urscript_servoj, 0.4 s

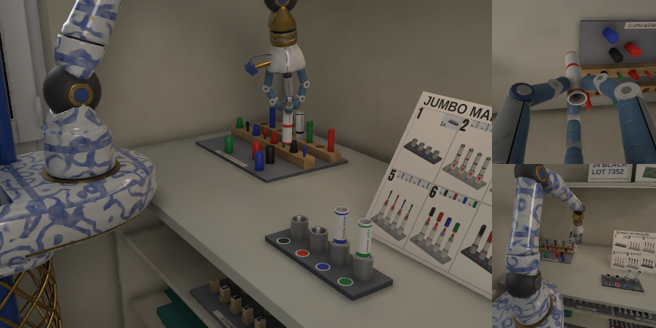R joints 1 19 -22 103 19 53 -90, 513 -119 194, 16 9 -98, 52 84 16, 17, tips 0 -14 146, 15 9 146, -16 9 145. Torso joints 490. Base. Camera -291 -1138 522, 53 78 -34, 83 -56 -1
servoj([0.0104, 0.3403, -0.3908, 1.7988, 0.3372, 0.9317, -1.5770])
rq_move(224)
set_thumb([0.000, -0.014, 0.146])
set_index([0.015, 0.009, 0.146])
set_middle([-0.016, 0.009, 0.145])
set_torso([0.490])
set_base([0.000, 0.000, 0.0000])

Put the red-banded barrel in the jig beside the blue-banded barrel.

servoj([0.2196, 0.3420, -0.4255, 1.8181, 0.3599, 0.9612, -1.8322])
rq_move(251)
set_thumb([0.000, -0.004, 0.141])
set_index([0.003, 0.002, 0.139])
set_middle([-0.004, 0.002, 0.139])
set_base([0.000, 0.000, 0.0001])
